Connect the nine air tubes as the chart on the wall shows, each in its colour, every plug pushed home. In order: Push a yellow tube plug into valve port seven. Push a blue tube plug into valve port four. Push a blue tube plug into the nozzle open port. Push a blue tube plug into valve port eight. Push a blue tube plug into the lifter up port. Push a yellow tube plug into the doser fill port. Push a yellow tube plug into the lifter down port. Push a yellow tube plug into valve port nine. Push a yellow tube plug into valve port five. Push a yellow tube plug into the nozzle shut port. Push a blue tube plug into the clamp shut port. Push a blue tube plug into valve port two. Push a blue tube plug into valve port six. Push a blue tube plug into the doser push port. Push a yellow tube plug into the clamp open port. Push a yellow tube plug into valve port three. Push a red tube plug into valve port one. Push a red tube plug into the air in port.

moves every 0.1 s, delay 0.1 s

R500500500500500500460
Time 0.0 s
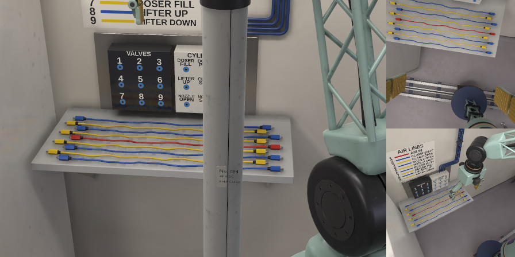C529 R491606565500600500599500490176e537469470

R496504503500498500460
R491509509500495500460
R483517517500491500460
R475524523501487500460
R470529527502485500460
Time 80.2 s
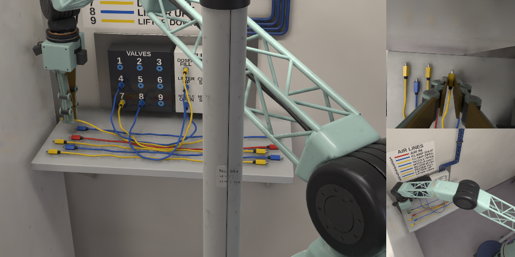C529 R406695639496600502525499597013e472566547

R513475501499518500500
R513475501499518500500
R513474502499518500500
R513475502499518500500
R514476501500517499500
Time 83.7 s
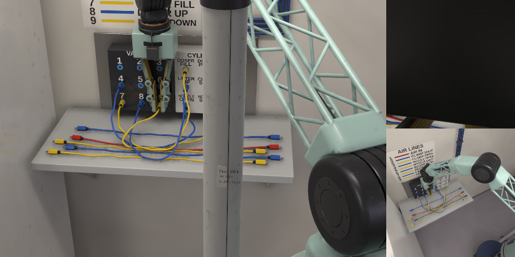C529 R470697653501600504599499489013e506549557

R501500510
R500500508501500501500
hold
hold
R500501503
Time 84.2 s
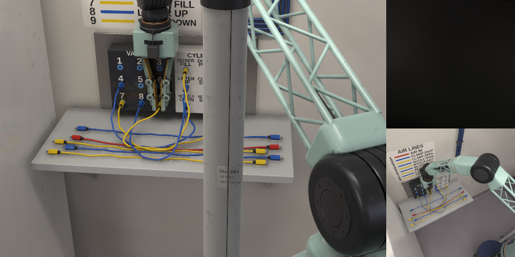C529 R470697654500600504599500488013e506550558

R500501501502500500514
R500501501501500500509
hold
hold
R500499499
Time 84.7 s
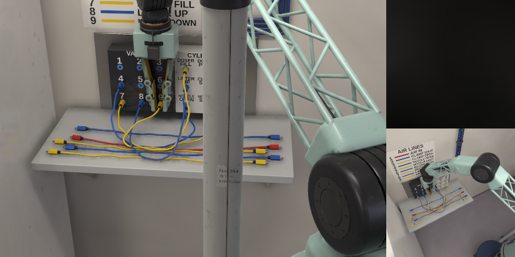C529 R470697654500600505599500488022e506550557

hold
hold
hold
R500491498
R500480495
R499466491
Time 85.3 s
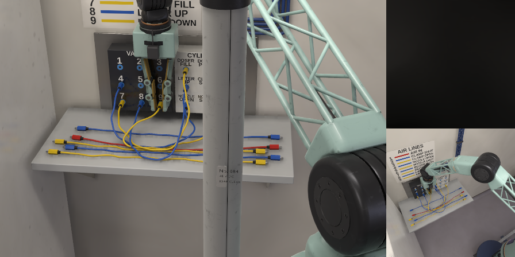C529 R470696654500600505599500488022e506548557

R498458488
R495454485499498499500
R491457484499495499500
R481475483499489500500
R472492481499484500500
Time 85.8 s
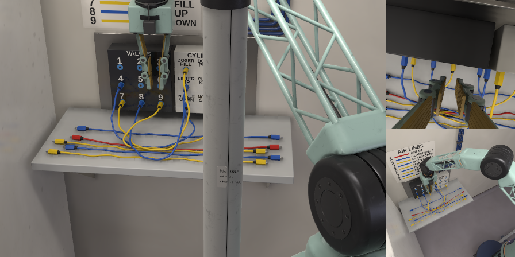C529 R468674647500600506600500492022e507532547

R467501482499483499500
R467501483499482499500
R468500483500482500500
R468500483500482501500
R468500482500482501500
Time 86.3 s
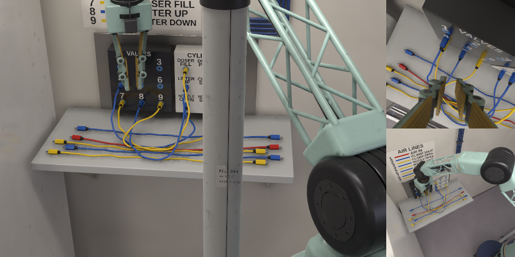C529 R449672637499600506596499527022e497530540

R468500482499482500500
R469500483500483500500
R468500484500483501500
R468500483500482501500
R468500483499482501500
